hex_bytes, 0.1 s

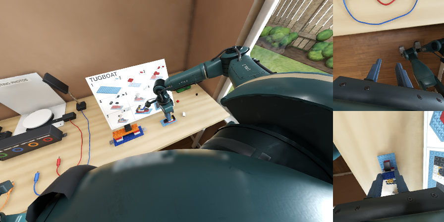R 8 530 391, 18 98 -8, -43 15 89, 31. L -399 484 -49, 1 100 1, 99 -2 11, 38. Base. Head -38 51. Camera 1352, 0 77 64, 100 0 0

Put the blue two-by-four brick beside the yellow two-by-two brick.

7F17F881E7848727FEFFF800800800800800800A84800800800800800
